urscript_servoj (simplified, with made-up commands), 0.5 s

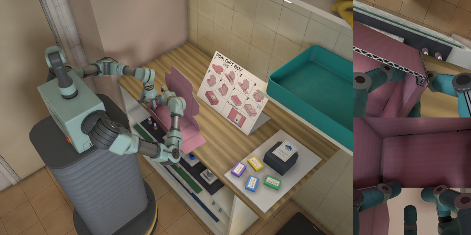R joints 37 18 -45 93 88 -62 -78, 532 77 889, 23 85 -47, -77 45 44, 29, tips 0 -24 145, 13 14 145, -22 9 147. L joints 58 26 -71 103 105 -123 74, 456 99 832, 0 0 -100, -77 64 0, 11, tips 0 12 142, 16 -8 144, -10 -3 142. Torso joints 387. Base. Camera -184 -1024 2191, 38 53 -76, 77 -63 -5
right: servoj([0.6490, 0.3090, -0.7829, 1.6251, 1.5288, -1.0846, -1.3646])
right: rq_move(203)
right: set_thumb([0.000, -0.024, 0.145])
right: set_index([0.013, 0.014, 0.145])
right: set_middle([-0.022, 0.009, 0.147])
left: servoj([1.0138, 0.4507, -1.2444, 1.8028, 1.8413, -2.1521, 1.2847])
left: rq_move(236)
left: set_thumb([0.000, 0.012, 0.142])
left: set_index([0.016, -0.008, 0.144])
left: set_middle([-0.010, -0.003, 0.142])
set_torso([0.387])
set_base([0.000, 0.000, 0.0000])

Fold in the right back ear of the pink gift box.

right: servoj([0.6155, 0.5365, -0.7283, 1.9121, 1.6166, -1.1626, -1.2594])
right: rq_move(155)
right: set_thumb([0.000, -0.036, 0.147])
right: set_index([0.032, 0.018, 0.147])
right: set_middle([-0.030, 0.018, 0.147])
left: servoj([1.1659, 0.4550, -1.2762, 1.8304, 2.0279, -2.2176, 1.2747])
left: rq_move(107)
left: set_thumb([0.000, 0.050, 0.147])
left: set_index([0.044, -0.026, 0.146])
left: set_middle([-0.043, -0.025, 0.147])
set_torso([0.385])
set_base([0.000, 0.000, 0.0001])
